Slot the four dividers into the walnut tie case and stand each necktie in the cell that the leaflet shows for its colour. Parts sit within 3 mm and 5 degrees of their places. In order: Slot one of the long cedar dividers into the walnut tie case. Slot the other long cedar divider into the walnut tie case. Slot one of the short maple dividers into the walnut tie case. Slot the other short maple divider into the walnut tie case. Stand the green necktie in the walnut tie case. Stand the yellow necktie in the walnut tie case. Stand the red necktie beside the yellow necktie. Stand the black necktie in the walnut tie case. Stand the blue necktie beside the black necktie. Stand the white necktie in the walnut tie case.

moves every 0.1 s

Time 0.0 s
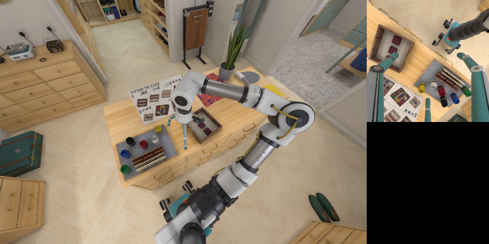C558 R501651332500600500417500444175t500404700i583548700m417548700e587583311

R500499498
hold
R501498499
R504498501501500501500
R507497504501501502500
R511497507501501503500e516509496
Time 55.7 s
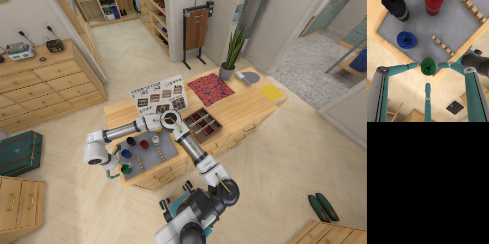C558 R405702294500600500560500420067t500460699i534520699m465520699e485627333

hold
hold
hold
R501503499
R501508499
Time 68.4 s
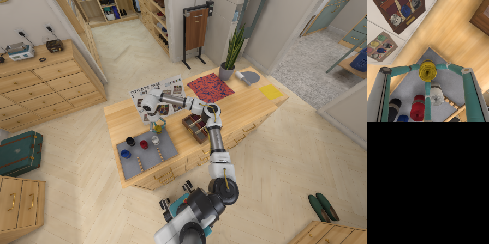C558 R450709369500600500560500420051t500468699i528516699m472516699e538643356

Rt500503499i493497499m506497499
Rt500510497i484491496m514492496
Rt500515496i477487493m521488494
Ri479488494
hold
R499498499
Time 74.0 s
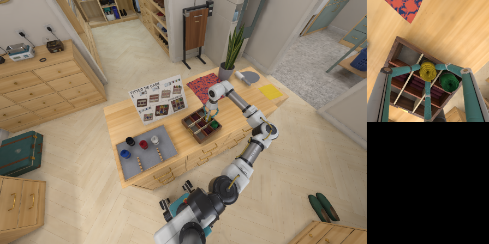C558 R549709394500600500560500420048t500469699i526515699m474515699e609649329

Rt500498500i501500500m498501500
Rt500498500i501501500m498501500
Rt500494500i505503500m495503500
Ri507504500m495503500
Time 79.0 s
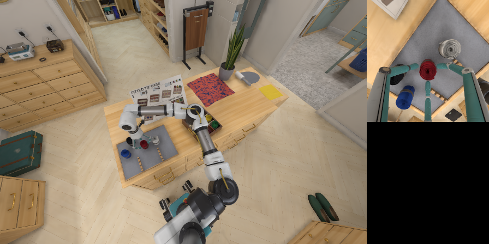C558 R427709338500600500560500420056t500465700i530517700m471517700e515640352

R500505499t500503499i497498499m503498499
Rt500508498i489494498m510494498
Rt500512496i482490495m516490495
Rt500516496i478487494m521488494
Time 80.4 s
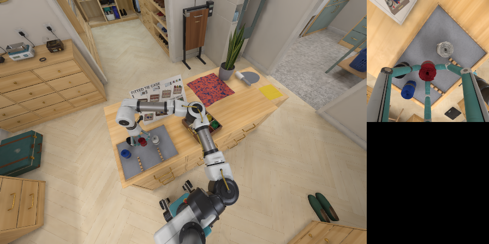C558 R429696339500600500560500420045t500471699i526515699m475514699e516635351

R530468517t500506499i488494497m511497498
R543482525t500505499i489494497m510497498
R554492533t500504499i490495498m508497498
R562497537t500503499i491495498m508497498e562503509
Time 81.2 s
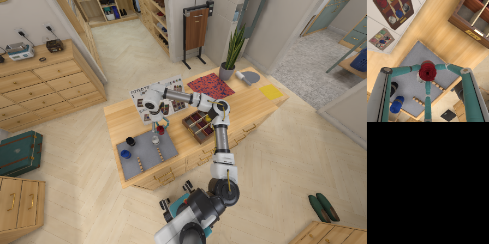C558 R462689359499600500560500420046t500470698i526515699m475515699e547633354

R567499540
R567499540i485492496
R566498540t500508499m512494497
R566498540t500507499i487493497m511495497e552507487
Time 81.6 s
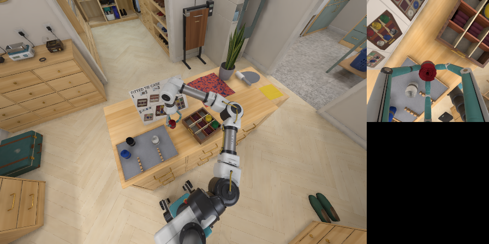C558 R482689372499600500560500420045t500471699i526515699m475514699e565636352

R567498540t500506499i488494497e547504486
R567499540t500505499i490495497m509497498
R567499539t500503499i491496498m508498498
R567500540m507498498
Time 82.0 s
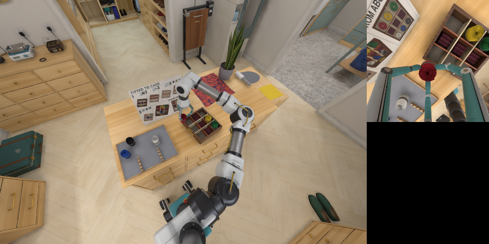C558 R502689385499600500560500420046t500470699i526515699m475515699e578638348

R567500540
R567500540t500507499i488494497m511495498
R567502540t500510498i484491495m514493496
R565504539t500511498i483491495m515492496
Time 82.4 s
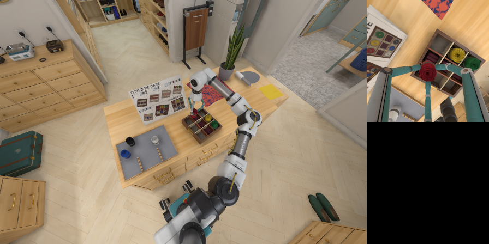C558 R522690398499600499560500420046t500471699i526515699m475515699e588640344

R559508535t500509498i484491496m514493496
R549510529t500508498i486492496m513494496
R535511520t500506499i488493497m511495497
R521511511t500505499i489494497m510495498
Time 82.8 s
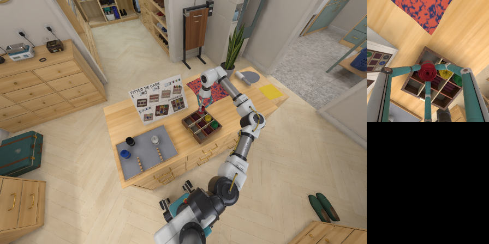C558 R537694407499600499560500420045t500471699i526514699m475514699e592642341

R510507505m510496498
R504504501m509496498
hold
hold
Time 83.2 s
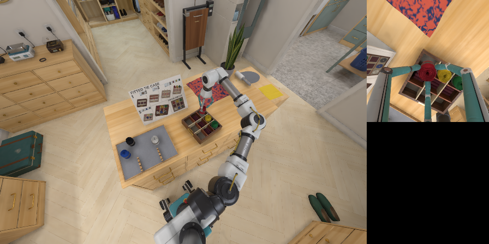C558 R538696408500600500560500420046t500470699i526515699m475514699e593643340

hold
R500498498
Rt500506499m511495498
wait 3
R499504498t500505499i490495498m509496498
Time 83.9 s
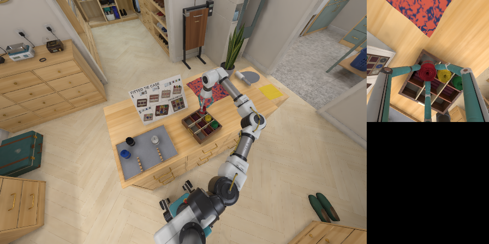C558 R538696408500600500560500420046t500470699i526515699m475514699e593643340

R499510498m508497498
R499519498t500504499i491496498
R499525499
R500527499
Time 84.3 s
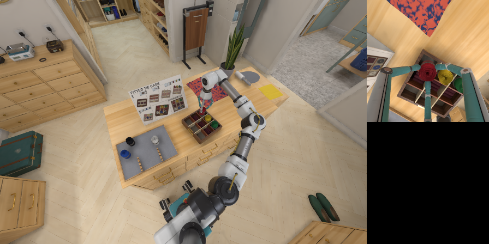C558 R538700408500600500560500420046t500470699i526515699m475515699e594645340

R500525499t500506499i489495497m509496497e502505500
R500519498t500507499i488494497m511495497
R500513498m511494497
R499507498i488493497
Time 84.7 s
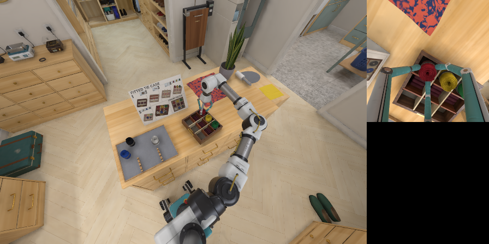C558 R539707407500600500560500420046t500470699i526515699m475514699e596645339

R500504498t500505499i491495498m509496498
R500503498t500502499i497498499m503499499
Rt500499500i500501500m500501500
Rt500499500i501501500m499501500
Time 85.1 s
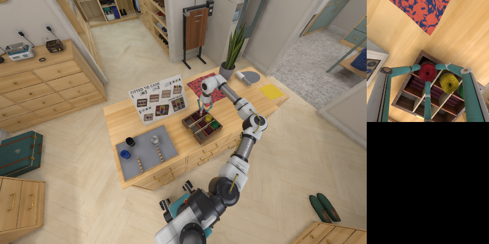C558 R539708407500600500560500420048t500469699i527515699m474515699e596645339

Rt500498500i501501500m499501500
Rt500498500i502501500m498501500
Rt500494500i505503500m495503500
Ri505503500m494503500
Rt500496500
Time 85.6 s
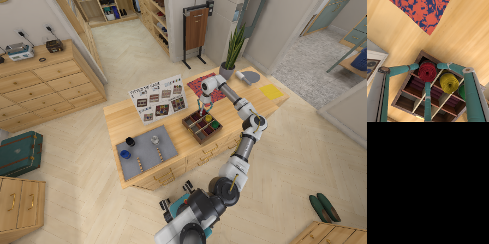C558 R539708407500600500560500420060t500463699i532518699m469518699e596645339

R499497499t500497501i502502501m497502501
R499490499t500497501i502502501m498502501
R499482498i502501500
R496475497
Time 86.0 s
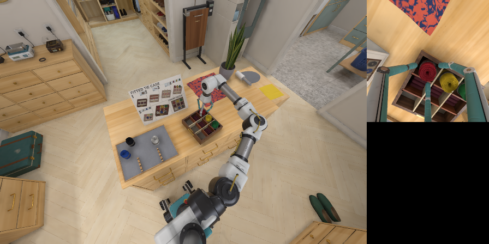C558 R539707407500600500560500420067t500460700i534520700m465520700e596645339

R492474495
R478477489
R464484482
R449489475
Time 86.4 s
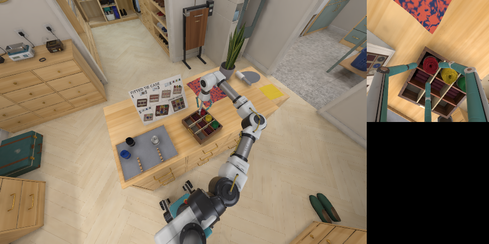C558 R534700405500600500560500420068t500460700i535520699m465520700e593643340

R439492470
R433494468
R430496466e468492516
R429498466e465492516
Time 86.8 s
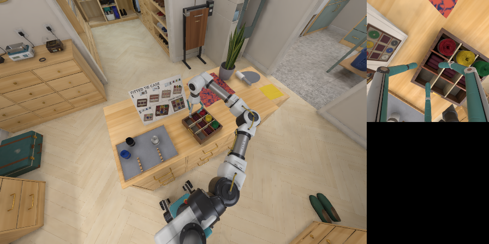C558 R515698397500600500560500420068t500460700i535520699m465520700e586642344

R430498465e462492516
R430498465e459495516
R430499466
R429499466
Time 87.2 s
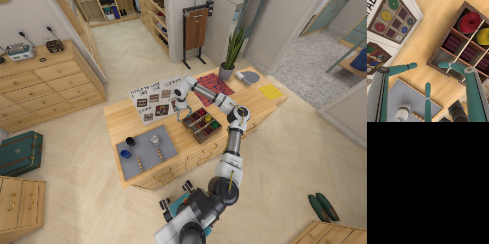C558 R493699387500600500560500420068t500460700i535520699m465520700e573640350

R430499466
R430499466
R430499466
R430498466
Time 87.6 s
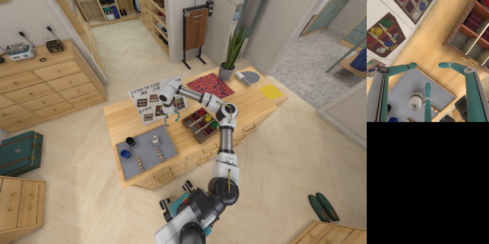C558 R472699378500600500560500420068t500460700i535520699m465520700e557639354

R429498465
R429498465e440494501
R430499465
R430499466
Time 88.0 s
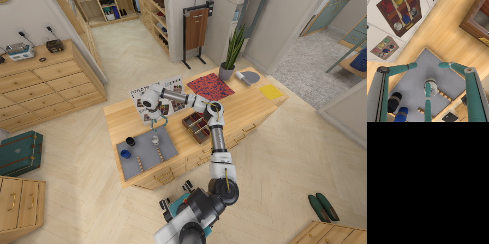C558 R451699367500600500560500420068t500460700i535520699m465520700e538637355

R430499466
R430499466
R430500466
R430500466
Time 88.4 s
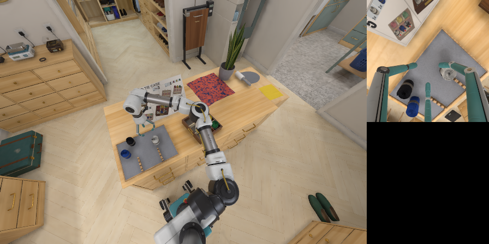C558 R430699358500600500560499420068t500460700i535520699m465520700e518636352

R431501466
R435503468
R442504471
R454506477
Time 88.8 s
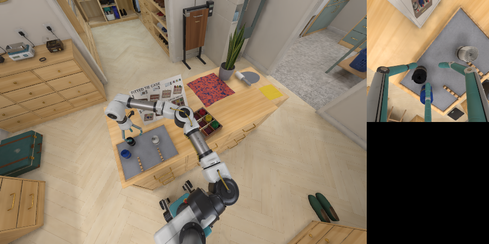C558 R410700348501600500560499420068t500460700i535520699m465520700e498637344

R467506483
R481506490
R490504494
R496502497
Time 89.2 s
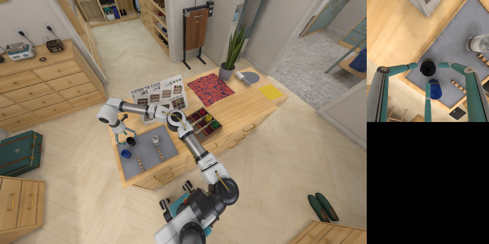C558 R402702345500600500560500420068t500460700i535520699m465520700e491638340

hold
hold
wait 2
R501503498
R501508497
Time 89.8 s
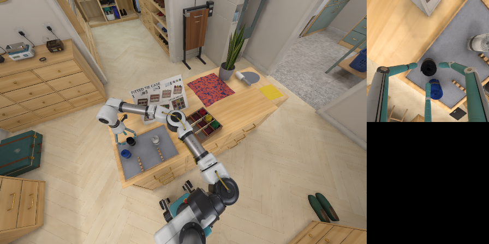C558 R401703344500600500560500420068t500460700i535520699m465520700e491638340

R501514497
R501517497t500503500i498499500m503498500
R500515498t500505500i493496500m505497500
R500512498t500505500i491495500
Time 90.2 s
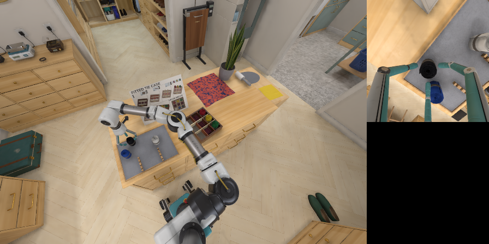C558 R402707344500600500560500420062t500463700i533519699m468519700e491640340

R500508498t500505500i496498500m505497500
Rt500506500i500500501m504497500
R500502499t500505499i494497499m507496499
Rt500510497i486492496m513492496
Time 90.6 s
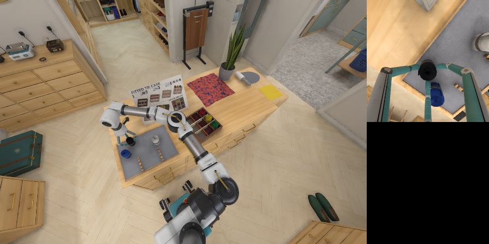C558 R401710344500600500560500420051t500468700i528516700m473516700e491641341

R500500499t500516495i479488493m520488493
Rt500515496i481489494
Ri481488495m520488494
Rt500514497
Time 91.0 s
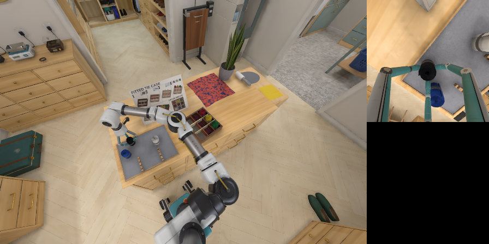C558 R401710344500600500560500420046t500470698i525514699m474515699e491642341

R500498498i481490495
R500490498t500513497i482491495m518489495
R500481498t500511497i484493495m517490495
R502469499t500510498i487494496m515491496
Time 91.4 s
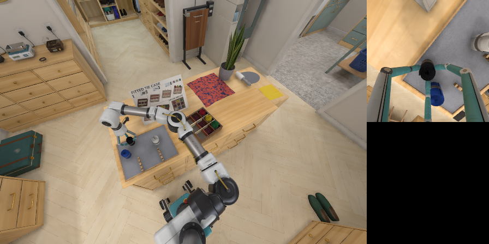C558 R402708344500600500560500420045t500471698i524514699m474515699e491641340

R506462499t500508498i488495497m513491496
R517461500t500508499
R528464502t500507499i489496498m512492497
R544469503m513492497
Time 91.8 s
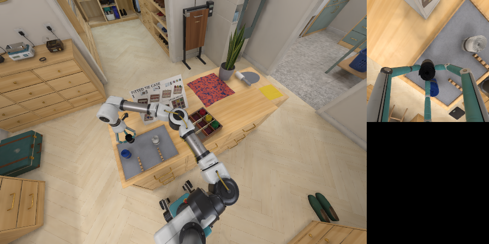C558 R405697344500600500560500420045t500471699i524514699m474514699e495635342

R555475504i491496498m512493497
R566481505t500506499i492496498m511494497
R572487506t500505499i493497498m510495498
R575491506m509495498
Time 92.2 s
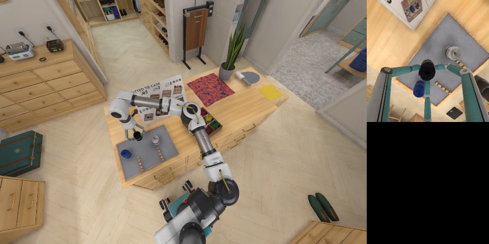C558 R423691346499600500560501420046t500470699i524514699m474515699e512632349

R577494506t500504499i493497498
R578496506t500505499m510494497
R578498506i492496498m511494497e574504509
R578498506t500508499i490495498m513493497e575503504
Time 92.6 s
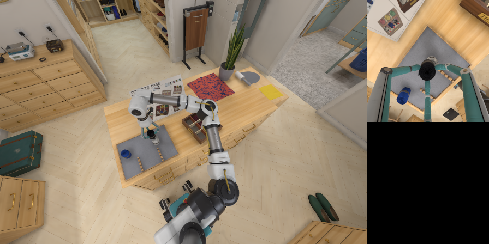C558 R447690349499600501560501420046t500470699i525515699m474514699e535633354

R577499506i489494497
R577499505
R577499506t500506498i490495497m511494497
R578499506t500505499i493497498m509495498
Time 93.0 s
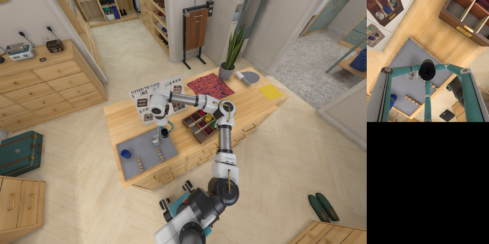C558 R470690351499600500560501420046t500470699i525514699m474515699e558635354

R578498506t500504499i494498499m507496498
R578499506t500505499i492497498m510494497
R577499505t500507499i491496498m511493497
R577500506i490495498m512492497
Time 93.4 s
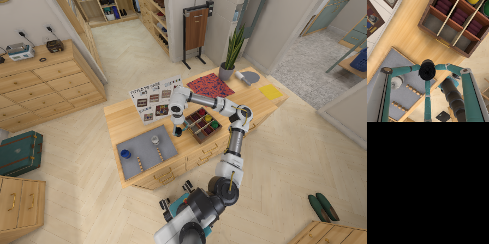C558 R494690354499600500560501420046t500470699i525515699m474515699e580639348

R577501506i489495497
R577502506i490495497m511494497
R575504505t499506499i492496498m510495498
R568508505i493496499m509496498
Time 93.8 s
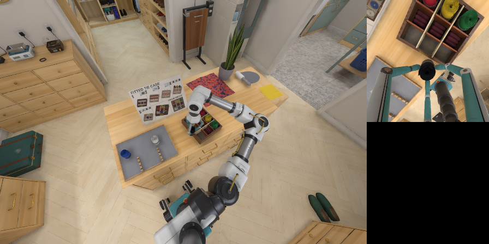C558 R517691356499600500560501420046t500470699i525514699m474514699e600644336

R557510504t499505499i494497499
R540512502
R524511501t500504499m507495498
Ri494498498
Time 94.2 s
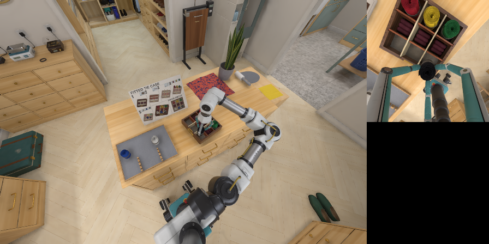C558 R532694358499600500560500420047t500470699i526515699m474515699e611647327

R504504499500500499500
Rt500505499i493497498m509494498
Rt499507499i490495498m512493497
Rt499509498i488494497m513492496
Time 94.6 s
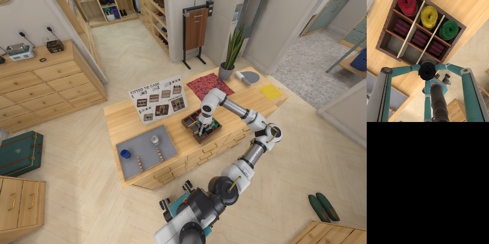C558 R533696358500600500560500420046t500470699i525515699m474514699e612648326

hold
Rt499508498i490494498m511493497
Rt499507499i491495498m511494498
hold
Rt499506499
R500499499t499505499i493496499m508495498
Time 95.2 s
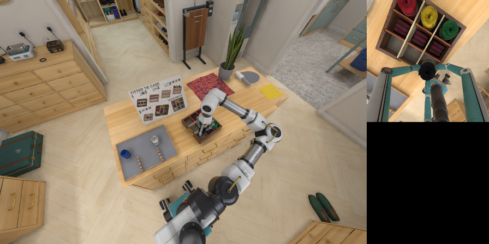C558 R533696358500600500560500420046t500470699i525515699m474515699e612648326

R500504499t500504499i495498499m507496498
R500510499t500503499m506496498
R500519499t500502499i496498499m505496498
R500525499t500504499i495498499m507495498
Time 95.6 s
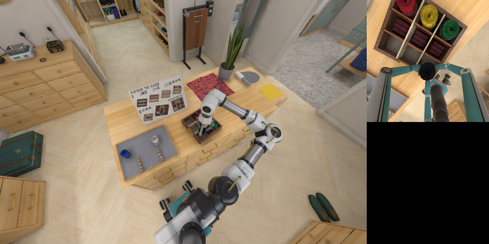C558 R533698358500600500560500420047t500469699i526515699m474514699e612648325

R499527499t500507498i490495497m511494497
R500525499t500512498i485492496m515491496
R500519498i484492495m516491495
R500514498m516490495
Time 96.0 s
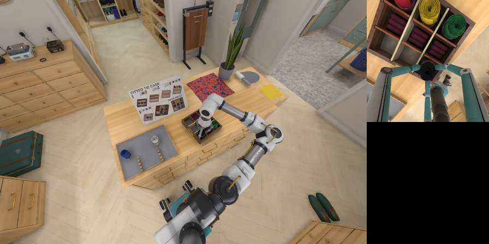C558 R533707358500600500560500420046t500471699i525515699m474514699e613649324

R500508498t499510498i487492496m515491496
R499505499t500507499i491495498m510494498
R499502499t500502499i497498499m504498499
R499501499t500499500i500501500m500501500
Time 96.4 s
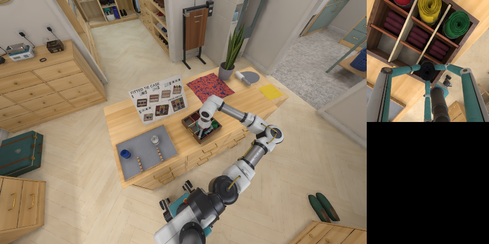C558 R533709358500600500560500420046t500470699i525514699m474514699e614650324

Rt500499500i501501500m499501500
Rt500498500i501501500m499501500
Rt500498500i502501500m498501500
Rt500494500i506503500m495502500
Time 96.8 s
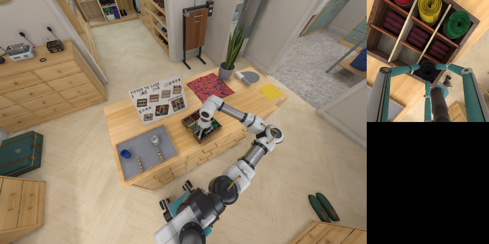C558 R533710358500600500560500420052t500467699i528516699m471516699e614650324

R500499498i507504500m495503500
Rt500496500
R500498498t500497501i503501501m498502501
R500490498t500497501i502501501m498502501
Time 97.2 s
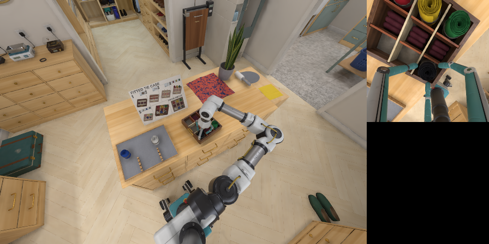C558 R533710358500600500560500420065t500461699i534520699m466519700e614650324

R499482498m498501500
R496475498
R490473497
R477478492
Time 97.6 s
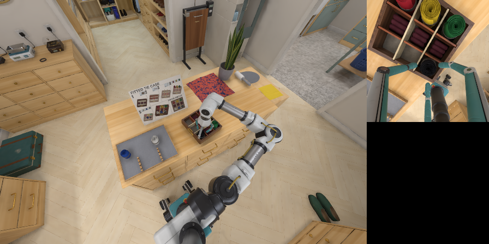C558 R532703358500600500560500420068t500460700i535520700m465520699e612649325

R461483488
R446489484e464489534
R435492481e453486539
R429495479e446485540
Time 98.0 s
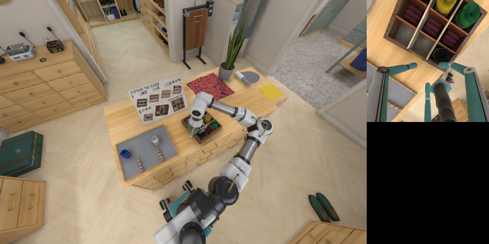C558 R516700353500600500560500420068t500460700i535520700m465520699e602646334

R426496477e441486539
R425497477e438486536
R425498477e435487532
R426498477e431491529
